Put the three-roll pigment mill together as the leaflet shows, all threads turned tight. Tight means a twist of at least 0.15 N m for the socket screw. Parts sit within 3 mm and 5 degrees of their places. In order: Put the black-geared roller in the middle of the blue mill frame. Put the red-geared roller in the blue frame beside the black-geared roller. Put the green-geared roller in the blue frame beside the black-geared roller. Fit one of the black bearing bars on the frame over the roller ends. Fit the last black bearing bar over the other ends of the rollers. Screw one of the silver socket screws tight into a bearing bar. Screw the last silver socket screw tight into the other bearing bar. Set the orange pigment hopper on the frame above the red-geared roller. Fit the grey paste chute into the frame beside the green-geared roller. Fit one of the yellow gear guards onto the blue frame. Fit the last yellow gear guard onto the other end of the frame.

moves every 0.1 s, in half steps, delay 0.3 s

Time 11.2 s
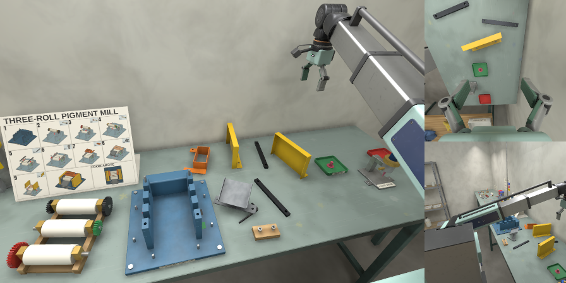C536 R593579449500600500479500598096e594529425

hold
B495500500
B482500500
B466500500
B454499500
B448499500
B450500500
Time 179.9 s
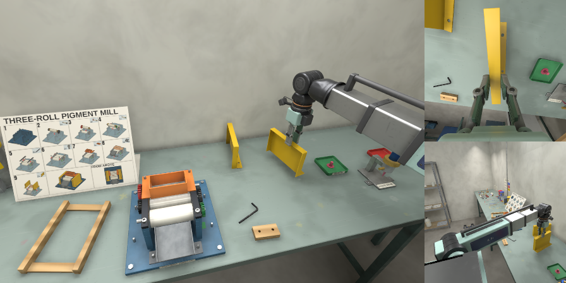C536 R572621417500600500590500543022e582566394

R383498415499510501500
R383498415500510503500
R385498416501510501500
R385498416501510501500
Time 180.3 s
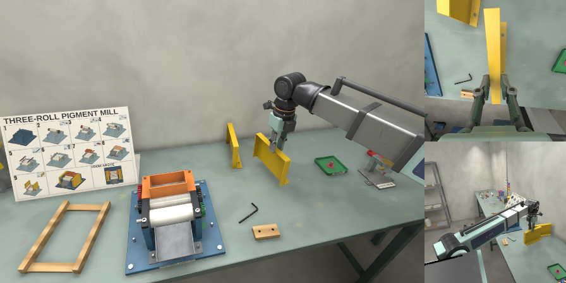C536 R553620403500600500593500538022e566565382

R383498415500510500500
R383498415499510501500
R383496415499510501500
R385494416499510501500
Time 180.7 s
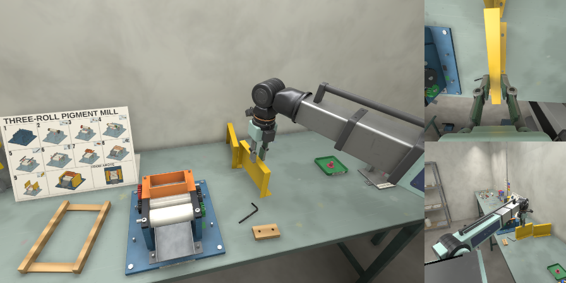C536 R533620389500600501595500532022e549565370

R385490416499510501500
R389490420500510500500
R400498432
R413508447500506500500
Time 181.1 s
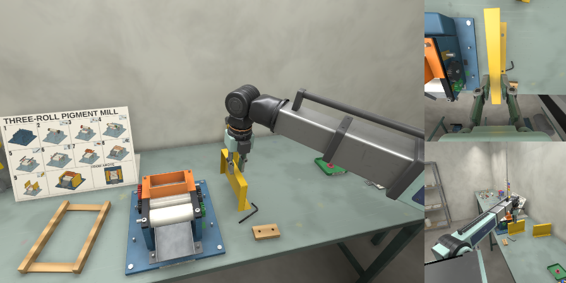C536 R514619375500600500596500526022e532564359

R434520466
R452524479
R471520490
hold
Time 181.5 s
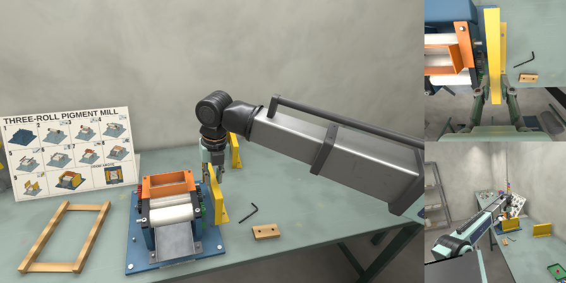C536 R498619364500600501598500522022e518564351

hold
hold
hold
R500500500
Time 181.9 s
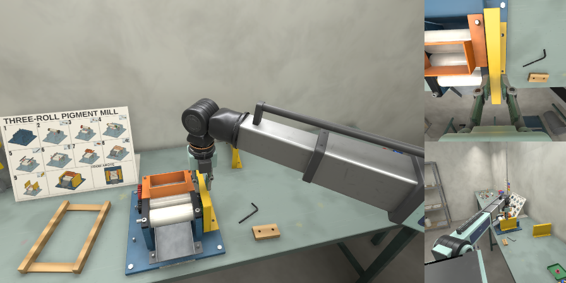C536 R493622363500600500598500522022e515567350

R496504499
R496508499
R496510499
R499510499
R500512500
R500512500
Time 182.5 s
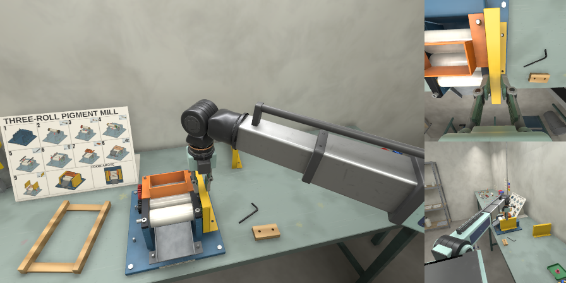C536 R492623362500600500598500522022e514568350

R500512500
R500512500
R500512500
R500514500
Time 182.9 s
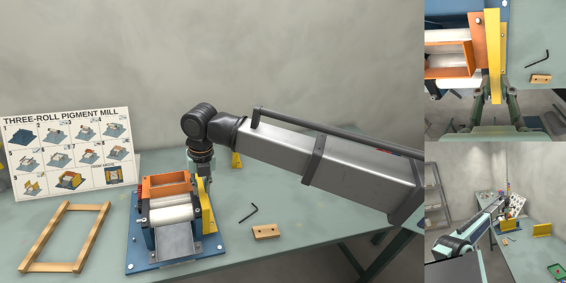C536 R492625362500600500598500522022e514569350

R500514500
R500510500
hold
hold
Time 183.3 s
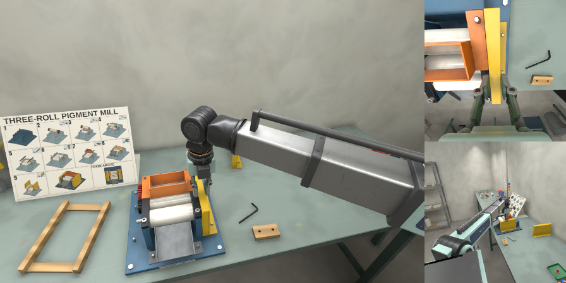C536 R492627362500600500598500522022e514571350

R500502500500500500510
R500502500500500500508
hold
hold
hold
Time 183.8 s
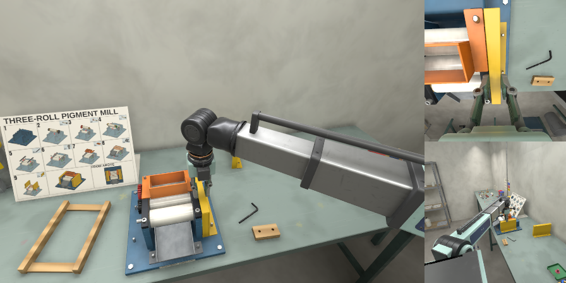C536 R492628362500600500598500522023e514572350

hold
R500480500
R500460500
R501436501500498500500
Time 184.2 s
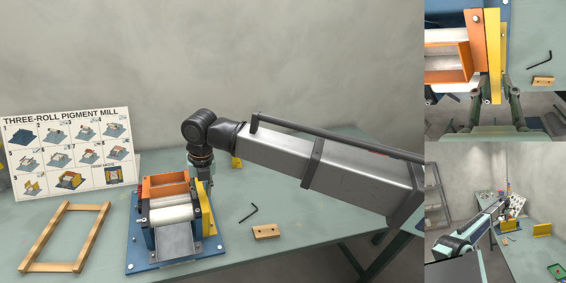C536 R492629362500600500598500522030e514572350

R502426504500496500500
R505428515500486500500
R510436528500474500500
R516450549500456500500
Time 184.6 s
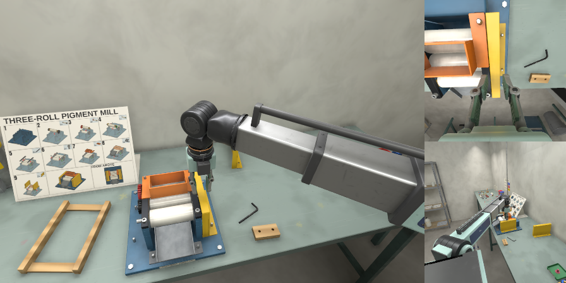C536 R492620363500600500597500523030e514565350

R522462565500440500500
R526476579500428500500
R529488585500420500500
R529498588500418500500
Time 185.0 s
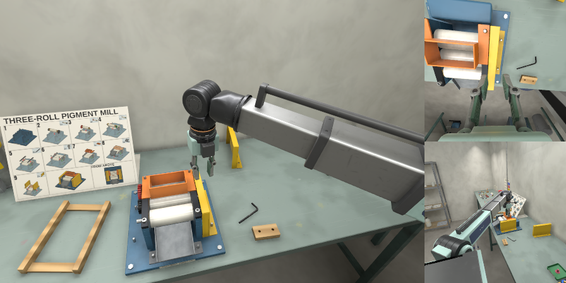C536 R494611369499600500591500543030e516557356

R529506588500416500512
R531510589500416500500
R531514589500416500500
R531516589501416499500
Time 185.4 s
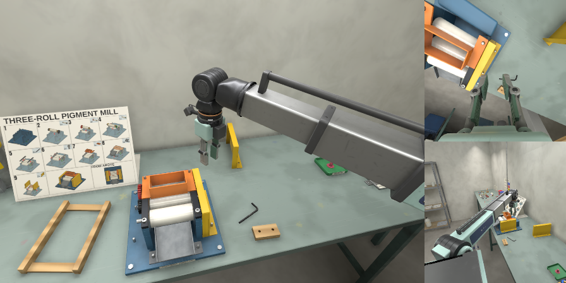C536 R499609383499600500562501578030e520556369

R531520589503416500500
R529522588503416500500
R529522588500416500500
R528524589500418500500
